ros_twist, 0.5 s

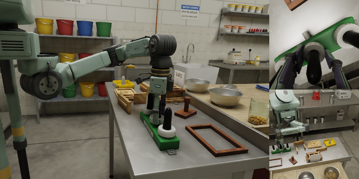R 596 -219 941, 0 0 -100, -65 -76 0, 52. Base. Camera 278 -715 1193, 40 88 -26, 91 -41 4

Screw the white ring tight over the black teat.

twist: {linear: {x: -0.001, y: 0.000, z: -0.001}, angular: {x: 0.00, y: 0.00, z: -1.86}}
gripper: {position: 0.042}
cmd_vel: {linear: {x: 0.000, y: 0.000}, angular: {z: 0.000}}
